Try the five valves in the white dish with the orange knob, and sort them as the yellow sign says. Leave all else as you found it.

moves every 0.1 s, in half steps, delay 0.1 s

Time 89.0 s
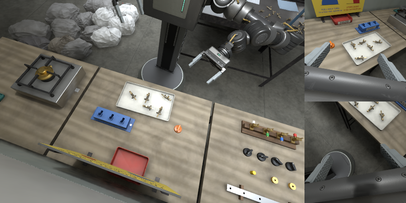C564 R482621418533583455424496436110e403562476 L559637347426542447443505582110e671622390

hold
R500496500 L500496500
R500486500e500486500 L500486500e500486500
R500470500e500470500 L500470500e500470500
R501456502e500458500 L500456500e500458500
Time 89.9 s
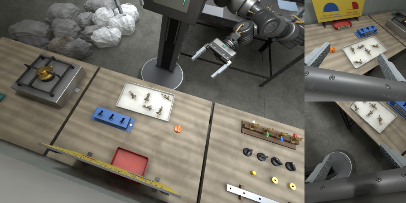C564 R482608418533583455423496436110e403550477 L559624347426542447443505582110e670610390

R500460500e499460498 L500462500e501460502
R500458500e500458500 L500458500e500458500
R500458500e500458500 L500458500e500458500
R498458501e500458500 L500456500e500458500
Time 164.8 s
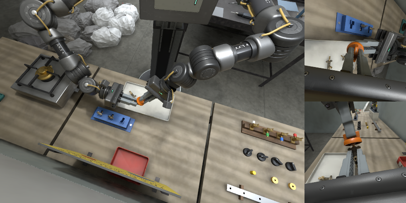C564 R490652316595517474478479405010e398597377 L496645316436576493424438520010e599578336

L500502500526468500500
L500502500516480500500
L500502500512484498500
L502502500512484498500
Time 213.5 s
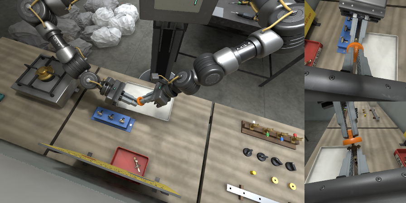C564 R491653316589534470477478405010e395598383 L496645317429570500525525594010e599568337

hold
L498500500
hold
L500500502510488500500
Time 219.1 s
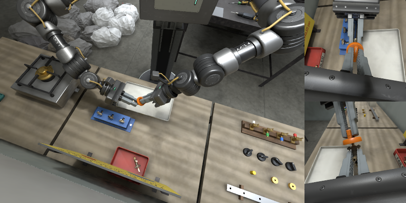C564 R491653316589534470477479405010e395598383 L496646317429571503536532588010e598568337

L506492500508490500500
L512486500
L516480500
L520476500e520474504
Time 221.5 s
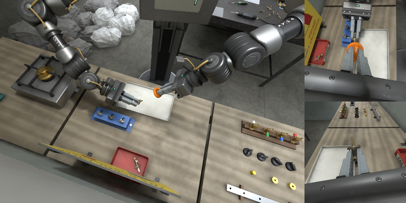C564 R491653316590534472478479405010e395598382 L513626317429570502532529590010e616554341

R494514444514522510500
R487530388530544518500
R483538360536556522500
R481540360534560522500 L502500498
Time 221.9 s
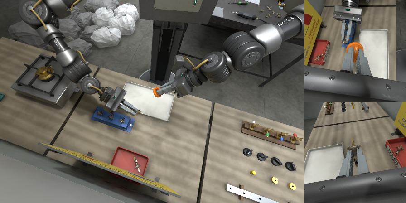C564 R488658298577548458456492410010e401597374 L512626317429571502532529590010e616554341

R479536368532562520500
R475536378528564516500e578490430
R471536390524566514500
R469540402518562514500
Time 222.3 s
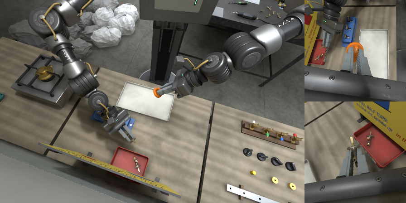C564 R483666273548566442423501437010e417596360 L513626317429571502532529590010e616554341

R472542420514550512500
R478540442508536508500
R486524468504520504500
R494510490
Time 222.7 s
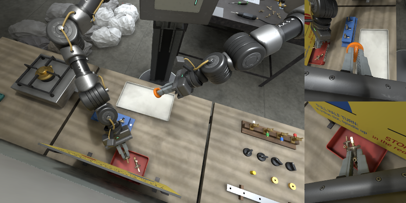C564 R479674260528573437409500460010e430599354 L513626317429570502532529590010e616554341

R498500500
hold
hold
hold
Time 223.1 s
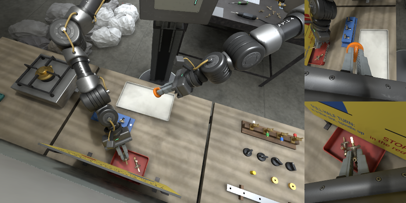C564 R479674260527573437408500460010e430599353 L513626317429570502532529590010e616554341

hold
R500498500
hold
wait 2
R500522494
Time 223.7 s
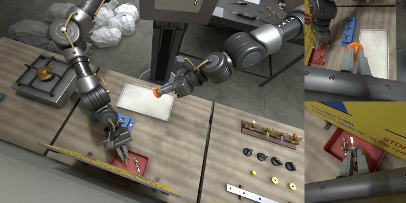C564 R479674260527573437408500460010e430599353 L513626317429570502532529590010e616554341

R498544488
R498556490
R498548494
R498534498
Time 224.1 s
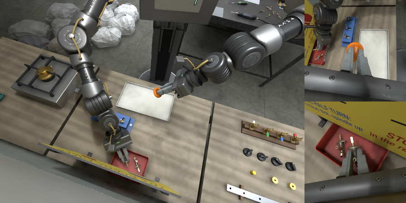C564 R479684258528573437408500460010e436606353 L513626317429570502532529590010e616554341

R500516500500500500511
hold
hold
hold
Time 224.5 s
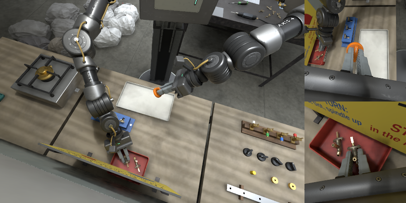C564 R479686258528573437408500460021e437607353 L513626317429570502532529590010e616554341

hold
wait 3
R498500502
hold
hold
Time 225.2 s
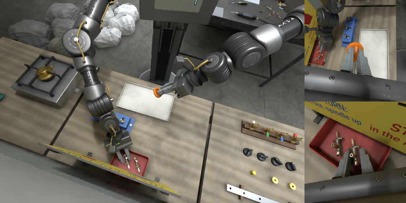C564 R478686258528573437408500460021e436607353 L513626317429570502532529590010e616554341

hold
R504466512 L512516492530470492500
R510432526 L522534486558438484500
R514412544 L526544482570422478500
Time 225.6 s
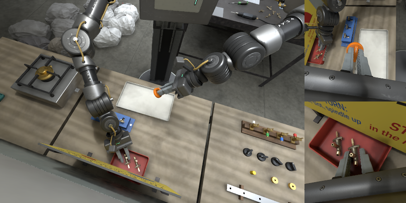C564 R479682259527573437408500460021e432603354 L514629316431573502520515597010e616556341

R518418564500498500539 L526542482568420478500
R514428584500494500500 L526540482564418478500e484516494
R509440598500492500500 L526542484562416478500
R505448608498490500500 L526542482560412476500
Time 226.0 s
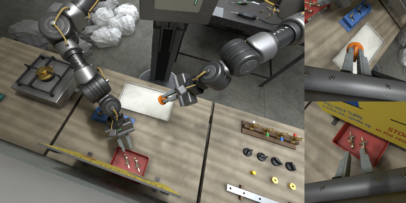C564 R482666273529573437409500458031e417594360 L520637312442581503463470588010e613560339

R503454610498488498500e430468548 L526540482556412476500
R501458612500488498500 L526540482552410476500
R501458614500488498500 L528542482550408476500
R501458614500488500500 L528542482546406476500
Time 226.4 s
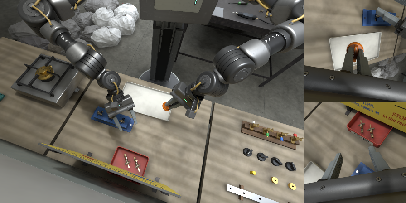C564 R482657296534571439413500452060e404588370 L525646309454589504416455531010e608567337

R501458606498490500500 L528540482544404476500
R502472568 L528540482540402476500
R502492528500496498500 L526540482536402476500
L528542480532400476500
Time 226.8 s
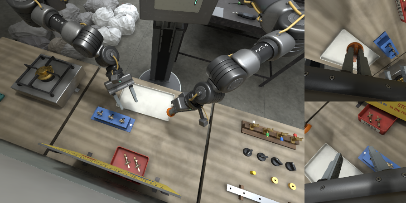C564 R482650313537570439415499447060e398586376 L531654305467594505414472457010e602574336

L526542480530400476500e460526500
L526542482526400474500
R500498502 L524542486522400474500
L520544490518398474500e450530506
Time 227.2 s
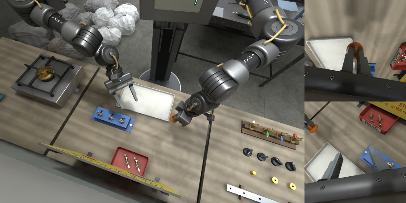C564 R482650313538570440416500446060e397586376 L536663301480598506463498407010e593580336

L518544488516398474500e446518506
Re502494496 L518544488512396474500e438518512
L518544488508396474500e434524514
L518544490504400476500e434526516
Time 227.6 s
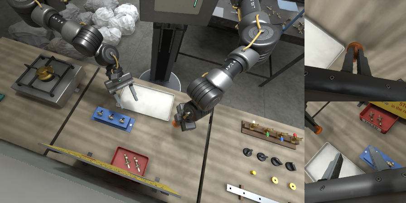C564 R482650313538571440416500446060e398585376 L540672299494600507536509407010e581585338

L518548494500412478500e436538518
L512546494498436484500e442542520
L506546496500462490500e450540522
L502532496500484496500
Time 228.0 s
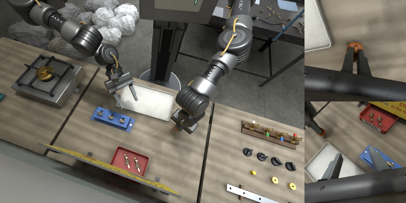C564 R482650313538571440416500446060e398585376 L543682297504600507580502440010e569593343

L500516498498496498518
hold
L502502502500500500500
hold
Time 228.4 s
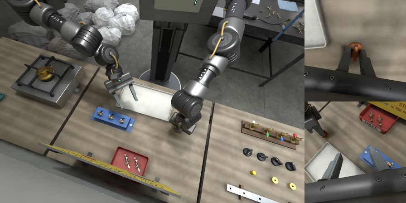C564 R482650313538570440416500446060e398585376 L543686297505600507582500443028e568594343

hold
hold
L504478506494500502500
L504450510488500504500
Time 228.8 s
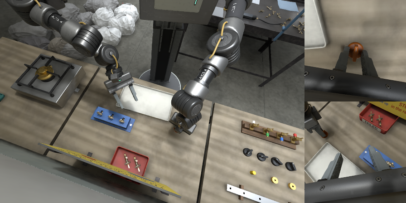C564 R482650313538570440416500446060e398585376 L543685298505600506583500444028e571593342

L506432508482500508532
L508442518478500510500
L510450524472500514500e624480487
L510452528470502514500e610490495
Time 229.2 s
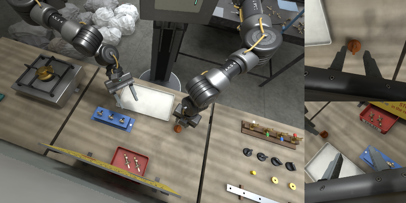C564 R482650313538570440416500446060e398585376 L545673301498599490583496444054e596585337

L512450530468502514500e594488501
L514442536462500518500
L518432546452500522500
L516436544458502520500
